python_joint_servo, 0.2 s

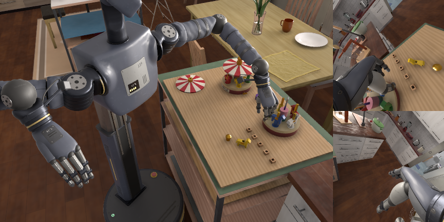R joints 67 124 -36 132 112 -71 20, 304 -408 1329, 0 0 -100, 100 0 0, 96, tips 15 -12 123, 21 106 124, 4 106 125, -13 107 122, -28 104 102. L joints 56 80 -75 100 89 -39 -18, 494 400 1015, -2 6 -100, -83 55 5, 23, tips 15 -20 124, 15 -73 126, 7 -43 74, -10 -41 66, -22 -39 60. Torso joints 848. Base. Camera 796 -569 1903, -51 54 -67, 76 65 -5
right.servo_j([1.177, 2.163, -0.629, 2.312, 1.948, -1.232, 0.345])
right.gripper.move(0.096)
right.move_thumb(0.015, -0.012, 0.123)
right.move_index(0.021, 0.106, 0.124)
right.move_middle(0.004, 0.106, 0.125)
right.move_ring(-0.013, 0.107, 0.122)
right.move_little(-0.028, 0.104, 0.102)
left.servo_j([0.975, 1.394, -1.305, 1.752, 1.553, -0.687, -0.318])
left.gripper.move(0.023)
left.move_thumb(0.015, -0.020, 0.124)
left.move_index(0.015, -0.073, 0.126)
left.move_middle(0.007, -0.043, 0.074)
left.move_ring(-0.010, -0.041, 0.066)
left.move_little(-0.022, -0.039, 0.060)
torso.move(0.848)
base.move(0.000, 0.000, 0.000)

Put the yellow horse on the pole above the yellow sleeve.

right.servo_j([1.175, 2.161, -0.622, 2.309, 1.951, -1.236, 0.345])
left.servo_j([1.023, 1.337, -1.381, 1.716, 1.698, -0.693, -0.532])
left.move_little(-0.021, -0.039, 0.060)
torso.move(0.846)
